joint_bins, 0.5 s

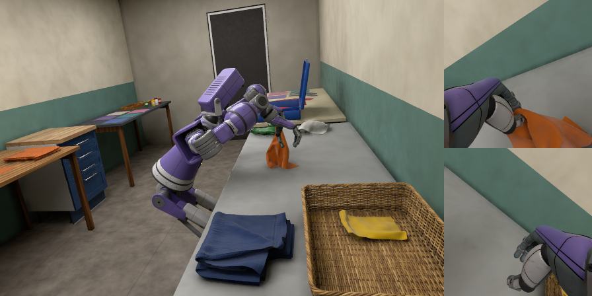R joints 149 68 -84 115 -98 81 -137, 529 -257 202, 5 0 -100, 99 9 5, 35, tips 15 22 124, 21 72 125, 4 72 125, -13 73 121. L joints 151 33 -81 125 77 -110 108, 476 76 206, 13 -2 -99, -92 -38 -11, 0, tips 17 -44 122, 21 -58 125, 4 -57 124, -12 -54 121. Torso joints 255. Base. Camera 561 -1602 608, -23 93 -28, 97 20 -12

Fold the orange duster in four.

128 128 128 128 128 128 128 92 128 128 128 128 128 128 128 128 128 128 128 128 117 148 124 143 119 136 118 2 128 128 128 128 128 128 128 128 128 128 128 128 128 128 128 128
